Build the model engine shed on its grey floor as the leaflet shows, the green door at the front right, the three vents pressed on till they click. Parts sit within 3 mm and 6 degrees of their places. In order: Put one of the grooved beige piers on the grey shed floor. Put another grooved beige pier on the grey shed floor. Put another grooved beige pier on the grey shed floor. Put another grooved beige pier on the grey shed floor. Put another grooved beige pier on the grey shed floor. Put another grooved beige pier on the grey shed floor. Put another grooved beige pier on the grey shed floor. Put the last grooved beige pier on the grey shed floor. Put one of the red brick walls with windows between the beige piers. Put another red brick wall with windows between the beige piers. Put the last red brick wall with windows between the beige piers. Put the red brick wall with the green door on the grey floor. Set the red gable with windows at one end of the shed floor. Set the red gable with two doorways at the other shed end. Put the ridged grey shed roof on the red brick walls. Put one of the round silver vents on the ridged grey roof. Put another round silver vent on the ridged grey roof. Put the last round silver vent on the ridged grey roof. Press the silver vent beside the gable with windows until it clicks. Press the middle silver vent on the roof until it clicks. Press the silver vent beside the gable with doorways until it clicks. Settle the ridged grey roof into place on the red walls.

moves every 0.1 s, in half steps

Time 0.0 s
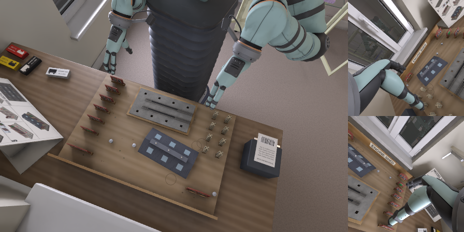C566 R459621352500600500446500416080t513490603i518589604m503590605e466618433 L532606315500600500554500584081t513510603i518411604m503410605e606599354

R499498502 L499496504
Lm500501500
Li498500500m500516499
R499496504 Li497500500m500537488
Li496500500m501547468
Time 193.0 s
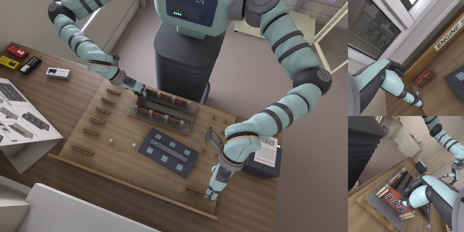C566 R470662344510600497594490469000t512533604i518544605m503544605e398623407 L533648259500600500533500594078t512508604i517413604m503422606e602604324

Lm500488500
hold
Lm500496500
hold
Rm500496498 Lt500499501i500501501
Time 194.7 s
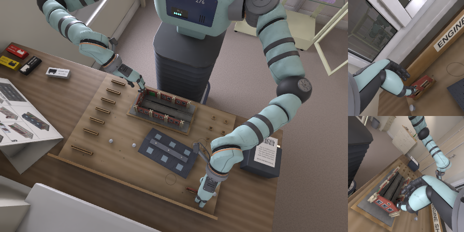C566 R467645344506600497589493455021t512523604i518556606m504556605e394610408 L526660252498600494533507594024t513479605i517443605m504442605e593612323

R420476502503530503500 Lt500497499i500503499
R405492503503532503500 Lt500501500i501500500
R401496502502532505500
R405498503504530506500 Li500499501
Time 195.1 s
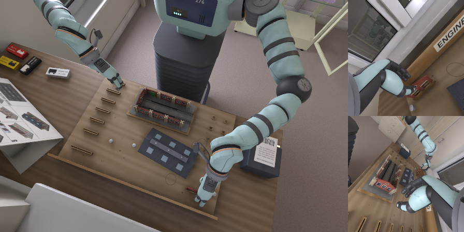C566 R447642344503600498576497435021t512523604i518556606m504556605e390602421 L525659252498600494533507594021t513478604i518444605m504444605e593612323

R427506503502526505500 L501498503
R455516500502518505500
R478514501501510503500
R493506502
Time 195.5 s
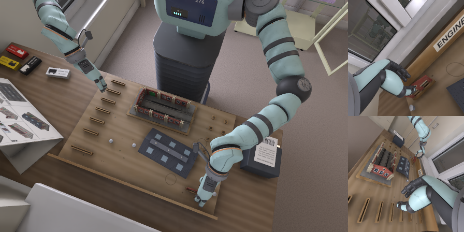C566 R435645344500600500565500424021t512523604i518556606m504556605e389600427 L525660252498600494533507594022t513478604i518444606m504444605e593612323

hold
hold
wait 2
L502496501
L503496499
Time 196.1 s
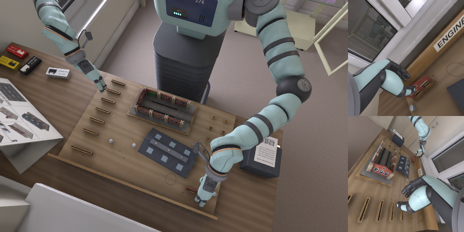C566 R435645344500600500565500424021t512523604i518556606m504556605e389600427 L525659252498600494533507594022t513478604i517444606m504444605e593612323

hold
hold
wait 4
L503510503t500496500i500506500m500505500
L504522506499498502500
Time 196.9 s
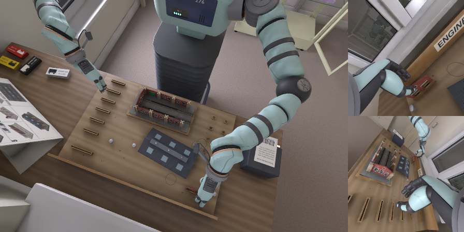C566 R435645344500600500565500424021t512523604i518556606m504556605e389600427 L526661252498600493533507594021t513478604i517445606m504444605e593613323

L505522504t500496501i500507500m500505500
L503518503t500496500i500507499m500506499
L501508503t500496500i500507500m500505500
Lt500494500i500506500m500505500
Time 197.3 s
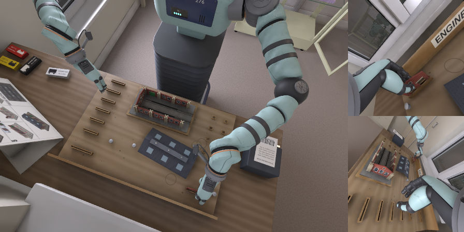C566 R435645344500600500565500424021t512523604i518556606m504556605e389600427 L526665252497600493532507594008t513473605i518453606m504452605e593615323

Li500505500m500505500
Lt500495500m500505500
Lt500494500m500504500
Lt500495498i500505498m500501499
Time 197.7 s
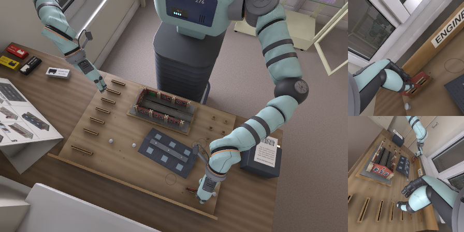C566 R435645344500600500565500424021t512523604i518556606m504556605e389600427 L526665252497600493532507594000t513469605i518456606m504456606e593615323

L501492503t501491496i499508497m500502498
L501486503t501487494i499510496m500503497
L501476503
L503470503i499508497m500502499
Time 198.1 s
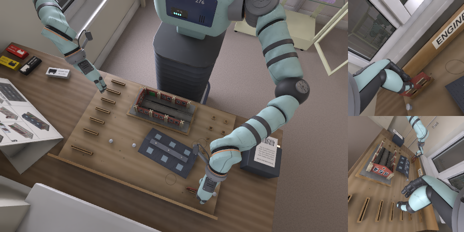C566 R435645344500600500565500424021t512523604i518556606m504556605e389600427 L526663252497600493532507594000t513469605i518459605m503457604e593614323

L501480503i499507497
hold
hold
L501498503
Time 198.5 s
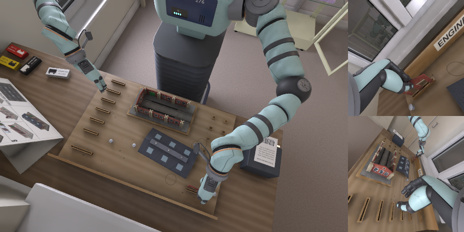C566 R435645344500600500565500424021t512523604i518556606m504556605e389600427 L526661252497600493532507594000t512469604i517460605m503456605e594613323

hold
hold
L502470505498514499500t503486496i500505498
L500442511499526497500
